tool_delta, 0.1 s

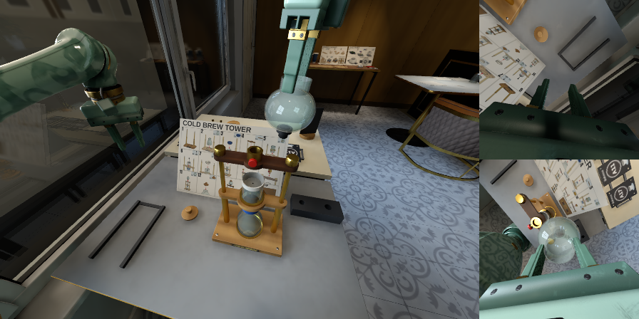R 100 73 316, -3 100 2, 53 0 85, 53. L -306 252 381, 0 100 0, -94 0 -34, 38. Base. Head 17 39. Camera 535, 0 63 78, 100 0 0

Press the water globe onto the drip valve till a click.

R517472487500499501490 L500500500 B500500500 E500501
